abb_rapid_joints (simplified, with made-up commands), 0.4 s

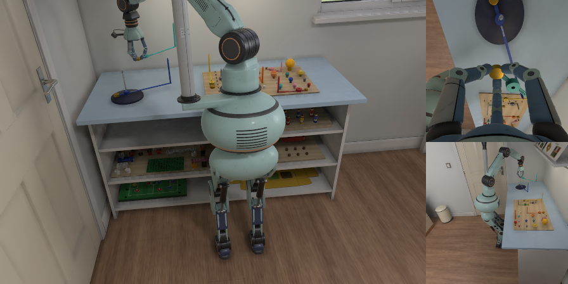R joints -46 38 78 -5 60 80, 400 425 994, 0 0 -100, 86 -51 0, 20, tips 0 -18 145, 15 8 146, -16 9 146. Torso joints 291. Base. Camera -1275 254 1536, 84 -9 -54, -14 -99 -5
MoveAbsJ [-46.3,37.8,77.8,-5.5,59.9,79.8], v10, fine, tool0;
g_MoveTo 20.0;
Set_thumb [0.0,-18.4,145.0];
Set_index [14.6,8.4,145.6];
Set_middle [-16.2,9.4,145.7];
Set_torso [291.1];
Set_base [0.0,0.0,0.0];

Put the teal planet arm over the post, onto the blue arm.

MoveAbsJ [-50.2,47.8,59.7,-5.8,67.9,86.4], v200, fine, tool0;
g_MoveTo 19.0;
Set_thumb [0.0,9.3,128.2];
Set_index [-20.1,-10.7,116.7];
Set_middle [17.8,-11.3,116.8];
